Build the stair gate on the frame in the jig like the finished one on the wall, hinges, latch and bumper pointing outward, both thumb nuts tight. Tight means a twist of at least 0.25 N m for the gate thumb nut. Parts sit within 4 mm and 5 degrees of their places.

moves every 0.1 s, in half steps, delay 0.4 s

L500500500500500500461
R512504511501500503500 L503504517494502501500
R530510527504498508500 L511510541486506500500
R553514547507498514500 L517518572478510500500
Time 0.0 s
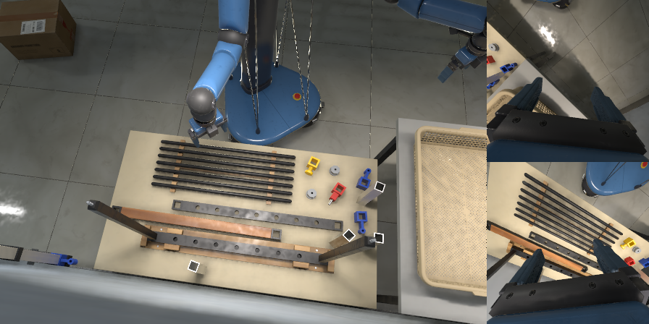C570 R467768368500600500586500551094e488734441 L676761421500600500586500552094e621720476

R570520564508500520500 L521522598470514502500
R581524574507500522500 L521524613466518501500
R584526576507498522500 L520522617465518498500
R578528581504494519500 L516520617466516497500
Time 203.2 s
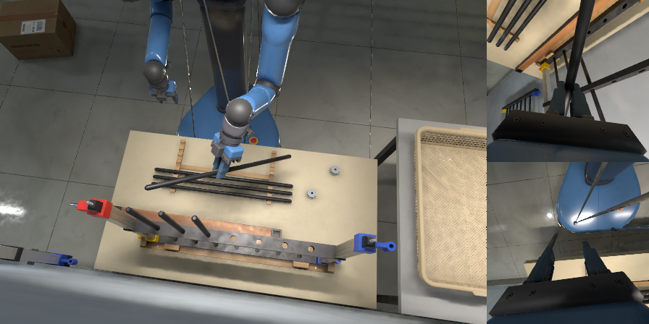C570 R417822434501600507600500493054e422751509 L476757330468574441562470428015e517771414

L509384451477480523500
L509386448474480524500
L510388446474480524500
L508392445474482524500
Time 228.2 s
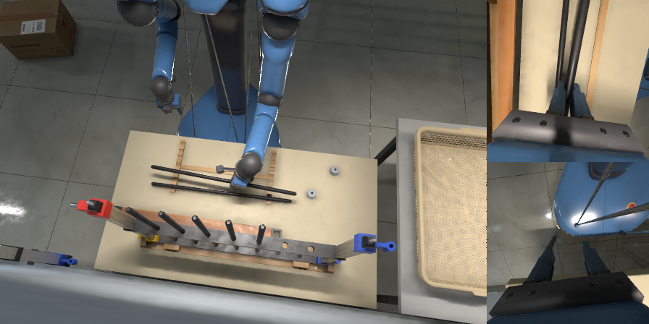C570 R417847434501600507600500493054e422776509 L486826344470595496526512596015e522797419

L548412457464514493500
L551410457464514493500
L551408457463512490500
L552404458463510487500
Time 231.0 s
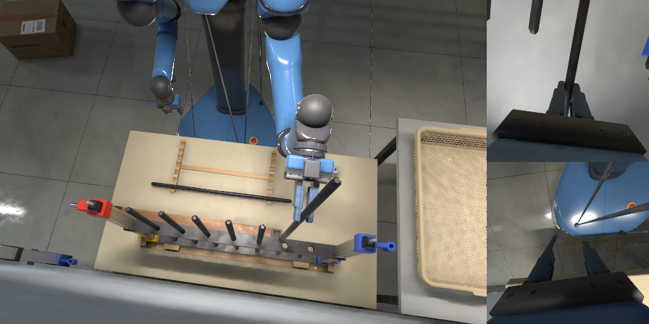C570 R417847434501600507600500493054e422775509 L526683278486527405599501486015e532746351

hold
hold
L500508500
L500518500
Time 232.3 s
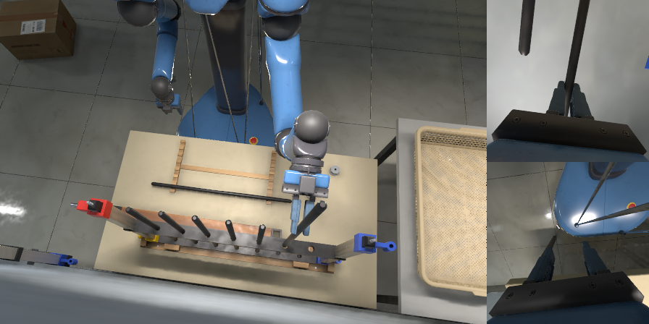C570 R417847434501600507600500493054e422775509 L526693276486528405599500486015e532754355

L499602502
L501604503
L499604502
L500602500
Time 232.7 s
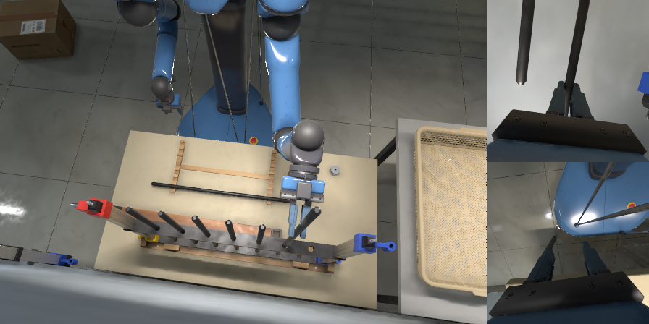C570 R417847434501600507600500493054e422776509 L526709276486528405599500486015e531768365

L500602500
L501596503
L501588503
L500566500
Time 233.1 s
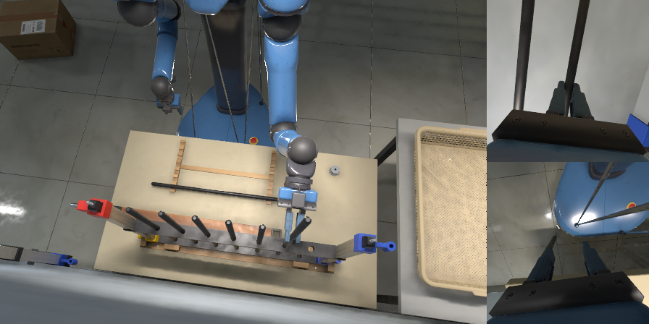C570 R417847434501600507600500493054e422775509 L525732276486528405599500486015e529782381

L500542500
L499528502
L499522502
L499520502
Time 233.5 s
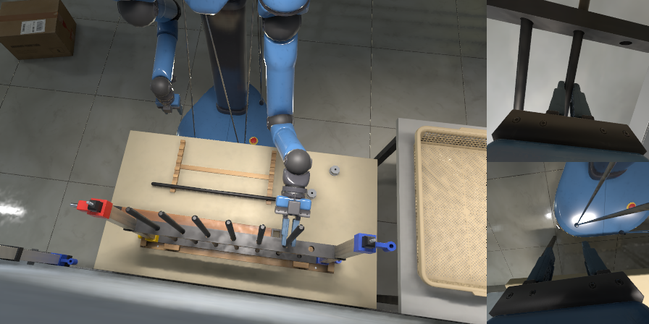C570 R417847434501600507600500493054e422776509 L526753276486528405599500486015e528789393

L501522503
L500522500
L500520500
hold
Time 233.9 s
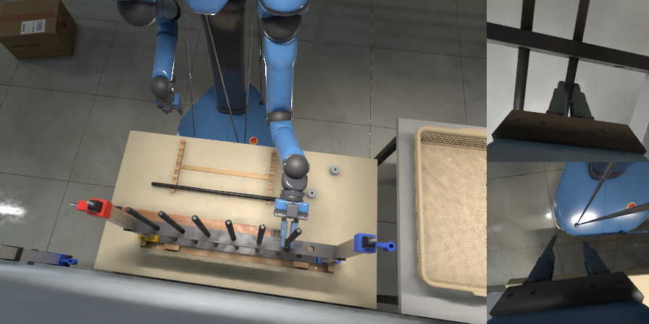C570 R417847434501600507600500493054e422775509 L525760276486528405599500486015e528790396

hold
hold
L500500500500500500515
hold
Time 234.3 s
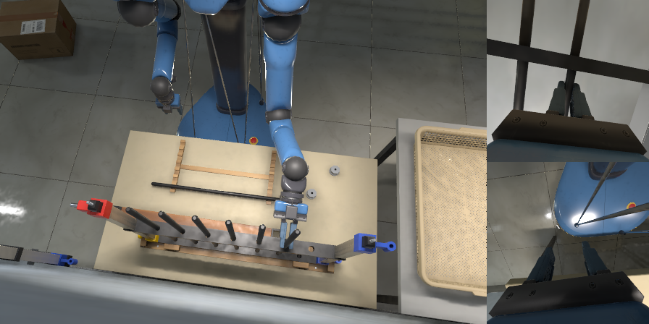C570 R417847434501600507600500493054e422776509 L525765276486528405599500486015e528791399

hold
hold
hold
hold
L502496516
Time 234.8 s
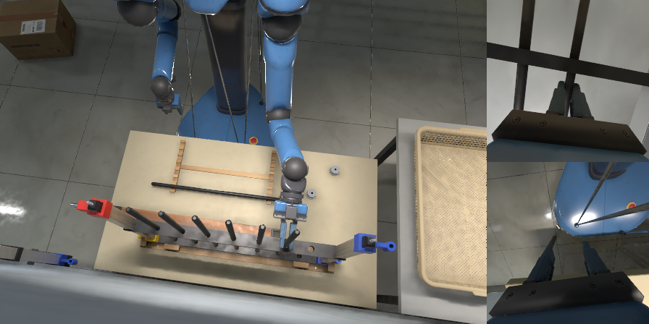C570 R417847434501600507600500493054e422775509 L525765276486528405599500486022e528791399

L507488541
L509484559502500501492
L505490564504500505500
L496512560512496511500
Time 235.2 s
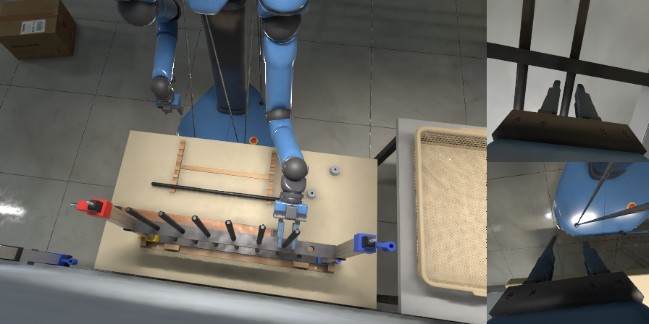C570 R417847434501600507600500493054e422775509 L525765276486528405599500486030e528792399

L484544552524490521500
L474568545534484528500
L469580542541480532500
L465584541543476533500
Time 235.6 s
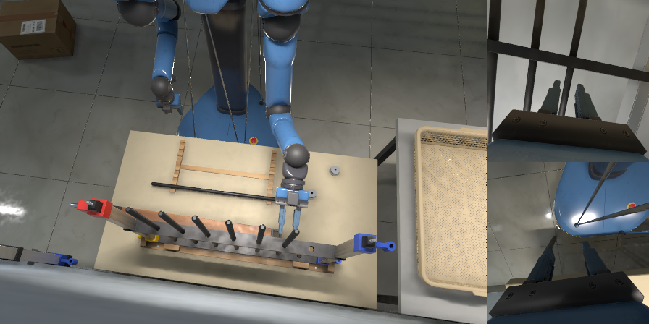C570 R417847434501600507600500493054e422776509 L527763289486530406599503486024e527795408

L462584542541474532500
L461582544540472530500
L458580544542470528500
L455580545542470528500
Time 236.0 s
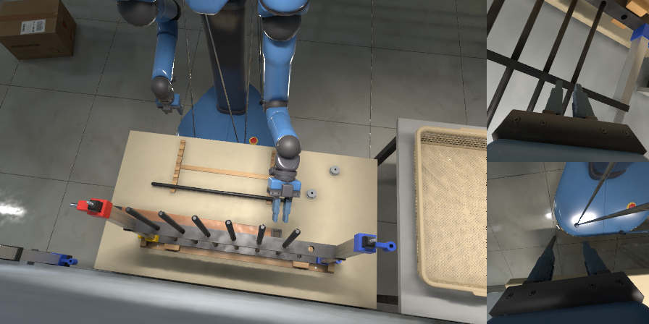C570 R417847434501600507600500493054e422776509 L520781300489555417595530507022e525796413

L453578545542468528500
L450578549543466526500
L448576549542466523500
L447576551543468522500
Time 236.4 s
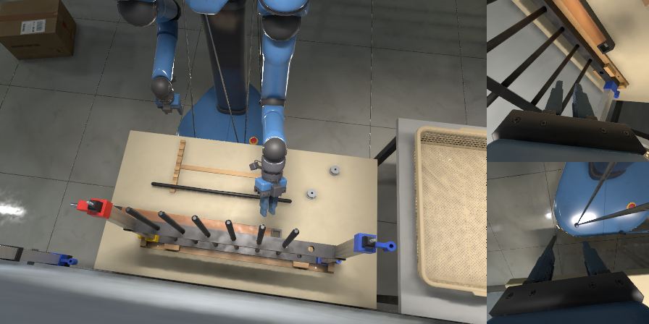C570 R417847434501600507600500493054e422775509 L512797309491574433584542535022e523797416

L447574551543468522500
L449572550542466521500
L449568550542464521500
L452562550542464521500
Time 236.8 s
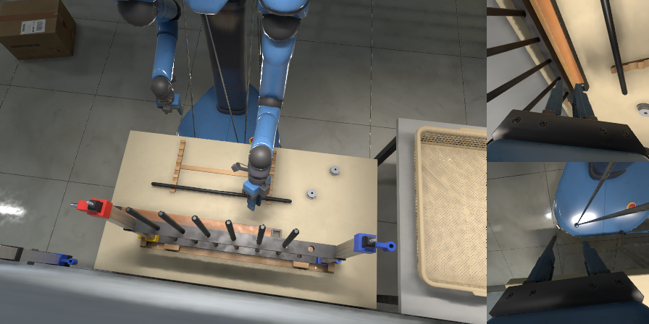C570 R417847434501600507600500493054e422775509 L500814320490590457562539568022e521796415

L457554546540468520500
L465542537533472515500
L473528525524478511500
L483514515514488507500
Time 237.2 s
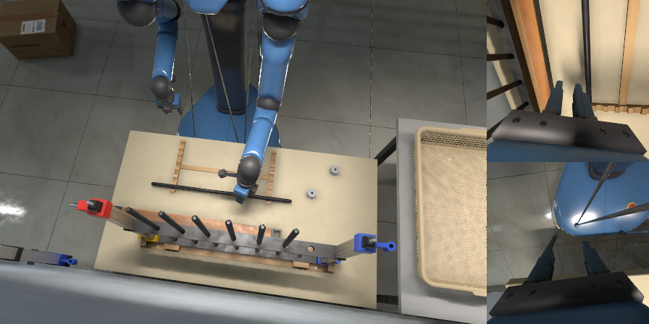C570 R417847434501600507600500493054e422775509 L489831331483597485535521591022e519796414

L494504506507496504500
hold
L502500501
hold
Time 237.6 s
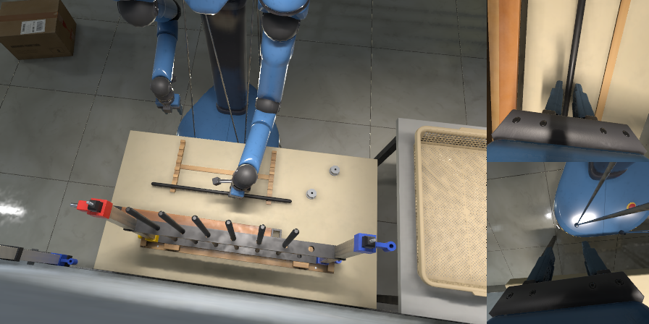C570 R417847434501600507600500493054e422775509 L482839339474596503515502599022e519796413

L500510500
L498530499
L497540501
L499536502
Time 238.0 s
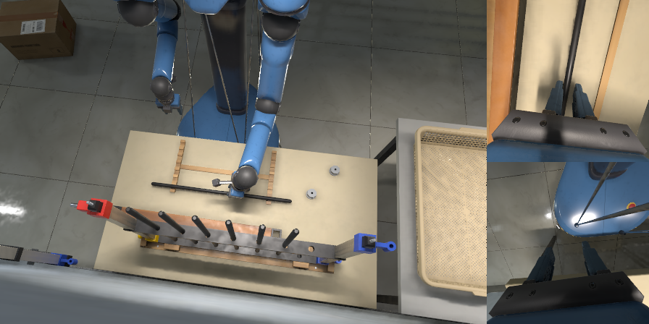C570 R417847434501600507600500493054e422775509 L481839339473596504515500599022e519796413

L500530500
L501528498
L500520500
L502508501
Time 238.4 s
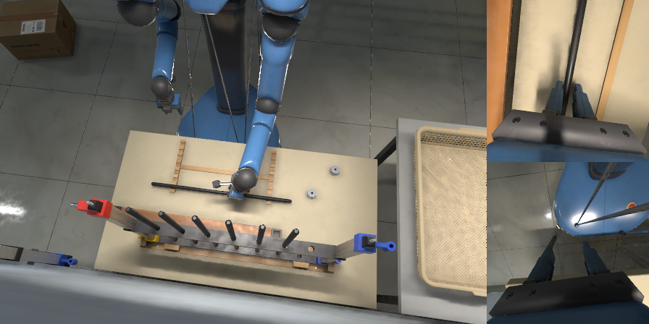C570 R417847434501600507600500493054e422775509 L481846339473596504515500599022e519796413

hold
hold
L500498500500500500478
hold
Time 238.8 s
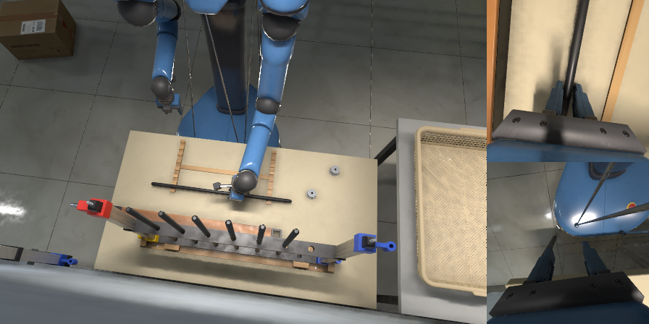C570 R417847434501600507600500493054e422775509 L481851339473596504515500599022e519796414

hold
hold
hold
L500500500
hold
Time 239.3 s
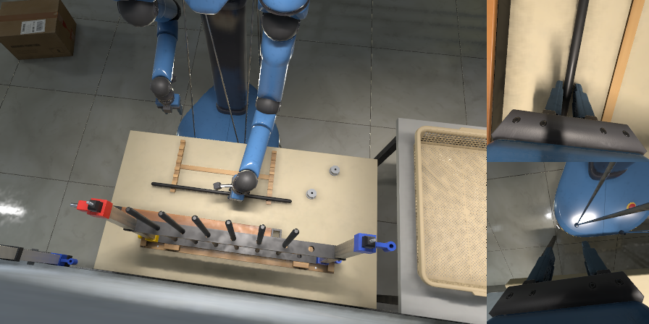C570 R417847434501600507600500493054e422775509 L481851339473596504515500599022e519796414

hold
L498472499
L499442497498500499500
L504422493496502499500
L512412486491506499500
L527406467482512498500
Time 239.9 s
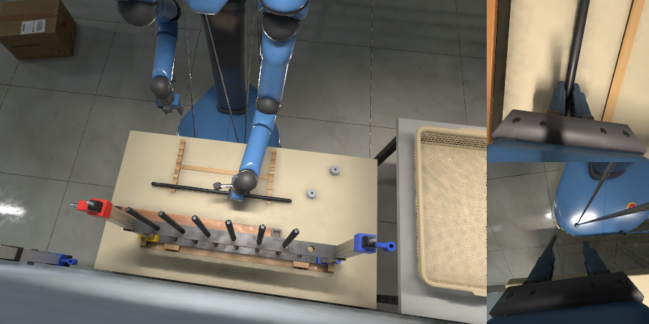C570 R417847434501600507600500493054e422776509 L481850339473596504515500599015e519796414

L540404452473518497500
L543406447467522495500
L545410448465520491500
L545410451466518489500
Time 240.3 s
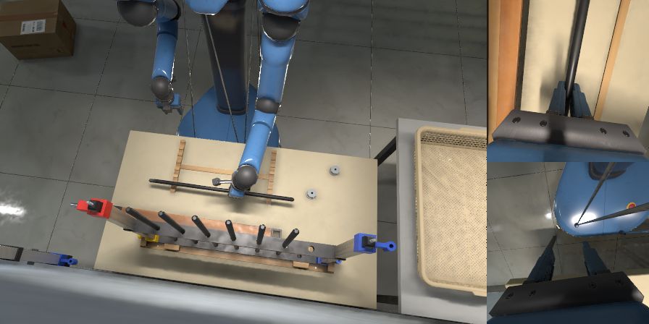C570 R417847434501600507600500493054e422776509 L483833336474597499518506598015e519795411

L546410454467518488500
L547408455467516485500
L545408458467516485500
L546406461468516483500
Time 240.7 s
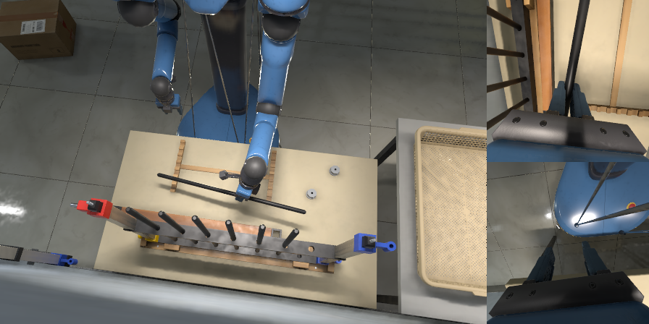C570 R417847434501600507600500493054e422776509 L493812325478595479535528589015e520794406

L546404464469514482500
L547402466468512479500
L546400471468512479500
L546400475470510477500
